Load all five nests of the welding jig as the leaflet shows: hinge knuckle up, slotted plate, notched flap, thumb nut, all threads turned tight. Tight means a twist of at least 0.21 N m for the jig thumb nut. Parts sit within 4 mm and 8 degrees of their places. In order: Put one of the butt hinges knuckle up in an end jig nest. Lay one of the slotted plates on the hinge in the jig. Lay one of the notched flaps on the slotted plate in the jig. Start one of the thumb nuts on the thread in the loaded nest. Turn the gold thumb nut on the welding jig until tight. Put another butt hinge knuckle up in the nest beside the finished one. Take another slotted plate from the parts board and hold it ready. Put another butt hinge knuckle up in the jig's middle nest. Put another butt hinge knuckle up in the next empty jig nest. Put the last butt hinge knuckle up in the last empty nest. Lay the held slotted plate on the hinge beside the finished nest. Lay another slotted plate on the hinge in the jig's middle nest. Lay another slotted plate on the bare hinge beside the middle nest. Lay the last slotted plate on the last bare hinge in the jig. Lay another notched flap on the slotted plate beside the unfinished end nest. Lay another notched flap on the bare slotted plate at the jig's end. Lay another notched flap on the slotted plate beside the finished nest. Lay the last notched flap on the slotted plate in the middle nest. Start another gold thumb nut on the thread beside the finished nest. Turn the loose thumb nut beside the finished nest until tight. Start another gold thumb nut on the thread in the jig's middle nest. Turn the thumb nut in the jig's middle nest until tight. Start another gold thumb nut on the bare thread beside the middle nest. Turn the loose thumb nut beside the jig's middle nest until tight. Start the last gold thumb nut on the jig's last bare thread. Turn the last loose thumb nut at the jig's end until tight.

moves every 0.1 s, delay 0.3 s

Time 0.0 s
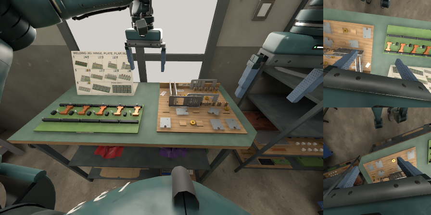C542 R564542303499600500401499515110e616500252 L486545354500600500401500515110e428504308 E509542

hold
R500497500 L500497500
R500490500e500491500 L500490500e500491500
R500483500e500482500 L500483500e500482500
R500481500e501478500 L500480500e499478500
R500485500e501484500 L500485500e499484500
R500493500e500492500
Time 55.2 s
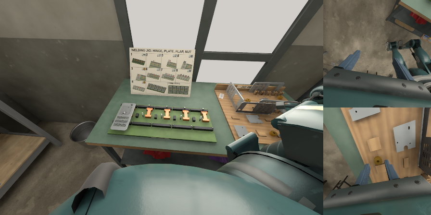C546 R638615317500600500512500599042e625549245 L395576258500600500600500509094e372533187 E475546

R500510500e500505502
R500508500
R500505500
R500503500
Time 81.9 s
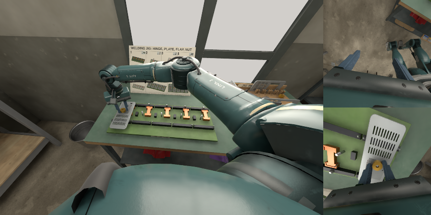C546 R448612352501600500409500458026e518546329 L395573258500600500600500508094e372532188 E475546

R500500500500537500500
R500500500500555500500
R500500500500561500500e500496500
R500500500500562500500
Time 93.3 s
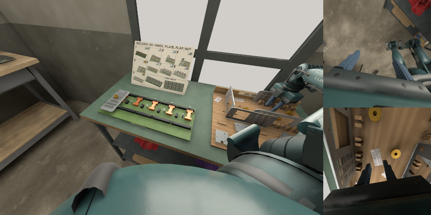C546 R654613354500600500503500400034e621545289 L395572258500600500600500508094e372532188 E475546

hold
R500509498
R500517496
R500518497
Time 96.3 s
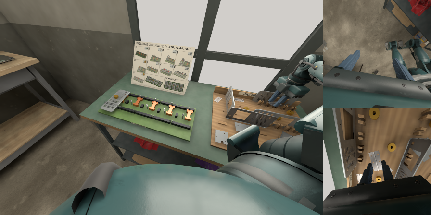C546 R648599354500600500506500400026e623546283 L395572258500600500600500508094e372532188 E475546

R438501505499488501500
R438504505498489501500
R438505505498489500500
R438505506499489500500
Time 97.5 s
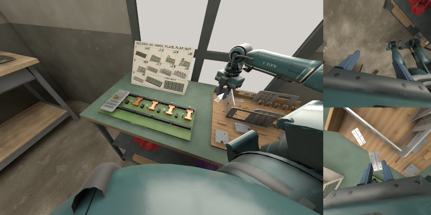C546 R574597361503600497551496414026e613540303 L395572258500600500600500508094e372532188 E475546

R440505505499489500500
R440505505499489501500
R440504505499489501500
R440503505499489500500e454495527
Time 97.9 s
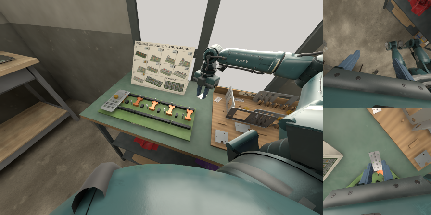C546 R549598364504600496564494423026e599536318 L395572258500600500600500508094e372532188 E475546

R439504505499489500500e449495525
R439504506499489500500
R440504505499489500500
R440504505499489501500
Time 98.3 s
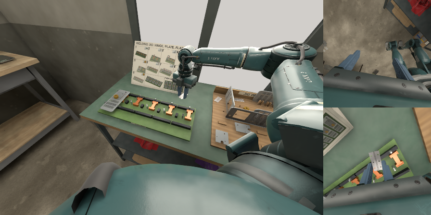C546 R524600366505600494575493435026e579534330 L395572258500600500600500508094e372532188 E475546

R440504505499489501500
R440504506499489501500
R440504506500490501500
R442503506500490500500
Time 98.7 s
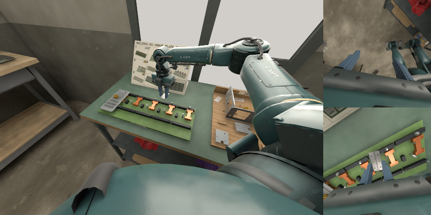C546 R498601369505600493585492448026e555536336 L395572258500600500600500508094e372532188 E475546

R445504505500490500500
R458508504500492501500
R475514503500495501500
R491512503
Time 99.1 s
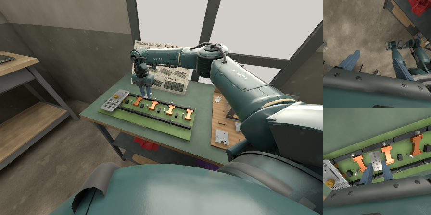C546 R474603371506599492592491461026e528540333 L395572258500600500600500508094e372532188 E475546

R498506501
hold
hold
hold
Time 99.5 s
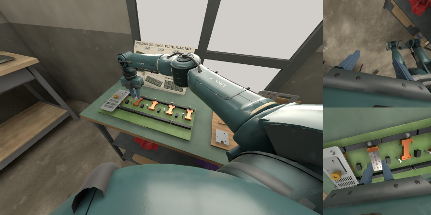C546 R464607372506600492594492467026e518544330 L395572258500600500600500508094e372532188 E475546

hold
R500499501
R499499501
hold
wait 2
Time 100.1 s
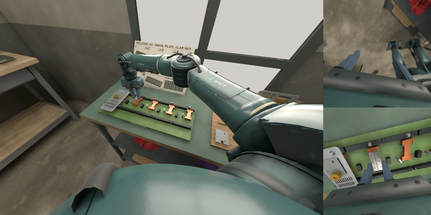C546 R464607373506600492594492467026e518543329 L395572258500600500600500508094e372532188 E475546

R500506500504501503500
R499512499508502505500
R500513498507501504500
R499510498
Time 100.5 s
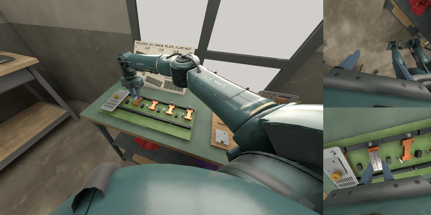C546 R464607373505600493594493467026e520543330 L395572258500600500600500508094e372532188 E475546

R500508500500500501500
R500507500
R501505500
R500503500
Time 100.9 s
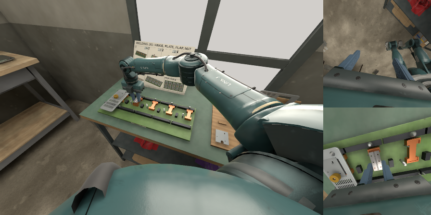C546 R464612372501600501594499465026e525544332 L395572258500600500600500508094e372532188 E475546

hold
R499501500500500500510
R500501500500500500506
hold
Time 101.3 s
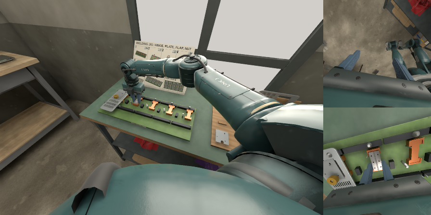C546 R464614372500600500594500465026e525545332 L395572258500600500600500508094e372532188 E475546

hold
hold
hold
R500487500
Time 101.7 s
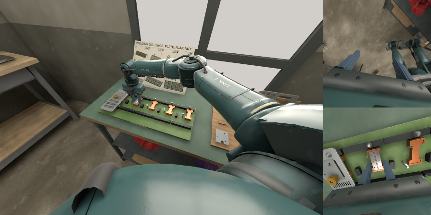C546 R464614372501600500594500466032e525545332 L395572258500600500600500508094e372532188 E475546

R503475500500500500495
R517469499
R533474498
R548482498
R556489496
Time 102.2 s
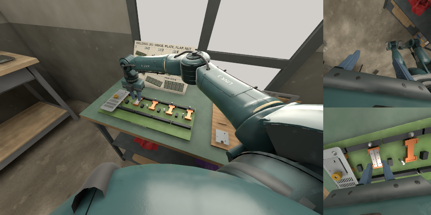C546 R466606372500600501594500466027e529541333 L395572258500600500600500508094e372532188 E475546

R559493496
R560494496e558491496
R560495496e555492492
R560495496
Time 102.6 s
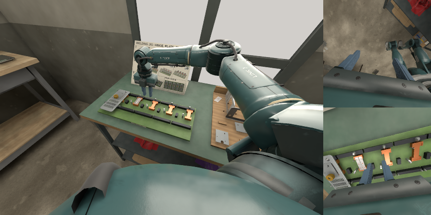C546 R488600370500600501594500466027e553536336 L395572258500600500600500508094e372532188 E475546

R560494496
R560494497
R559494496
R559494496500499499500
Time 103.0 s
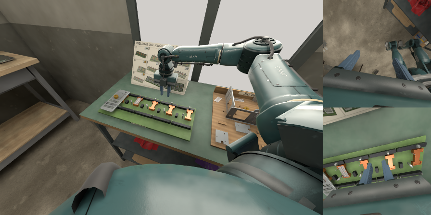C546 R513598368500600501594500465027e576534331 L395572258500600500600500508094e372532188 E475546

R559493497
R559494497
R559494496
R559494497
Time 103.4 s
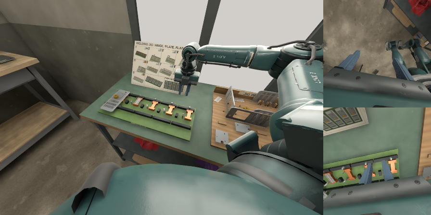C546 R537596367500600501594500466027e595535320 L395572258500600500600500508094e372532188 E475546

R559493497
R559494496
R559494496
R559494497
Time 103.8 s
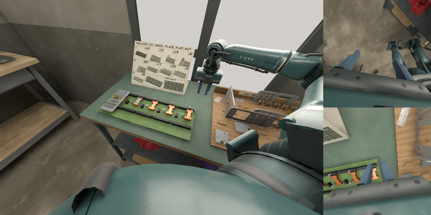C546 R562593365500600500594500467027e609538307 L395572258500600500600500508094e372532188 E475546

R559494497
R555495497
R540503497500499499500
R523510499
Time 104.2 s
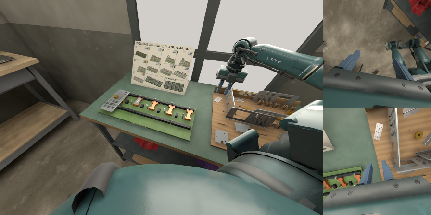C546 R587591363499600500594501467027e618541295 L395572258500600500600500508094e372532188 E475546

R509509500
R503504500
hold
hold
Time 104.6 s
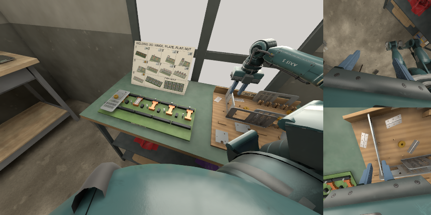C546 R598593362500600500595500468027e620542290 L395572258500600500600500508094e372532188 E475546

hold
hold
R499500500
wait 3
R501508500500501501500
R502516500
R502521500499501500500
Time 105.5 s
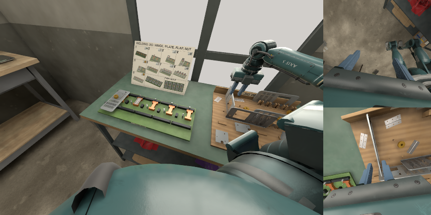C546 R598593362500600500595500467027e620542291 L395572258500600500600500508094e372532188 E475546

R501520500
R500515500
R500510500
R500505500
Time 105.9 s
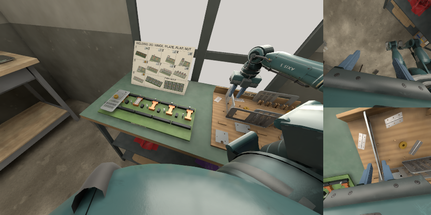C546 R599600362500600500594500466027e620542291 L395572258500600500600500508094e371532188 E475546

R500503500
R500502500
hold
hold
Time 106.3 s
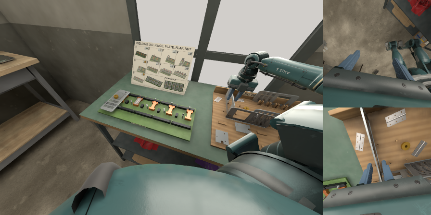C546 R599603362500600500594500466027e620542291 L395572258500600500600500508094e372532188 E475546

R500500500500500500473
hold
hold
hold
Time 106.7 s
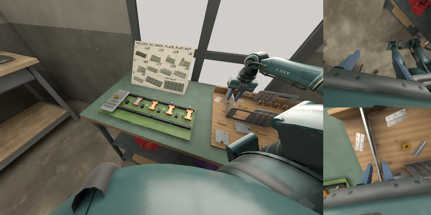C546 R599604362500600500594500466026e620542291 L395572258500600500600500508094e372532188 E475546

hold
hold
hold
hold
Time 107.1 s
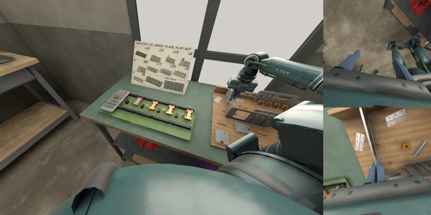C546 R599604362500600500594500466003e620542291 L395572258500600500600500508094e372532188 E475546

R500486500 L508498508502512497512
R500472500 L516496516504525494500
R500459501 L524493524507537492500
R500452500 L529492528509544491500
R497448499 L531492531512547491500
R490450496 L531492531514547491500e499486521
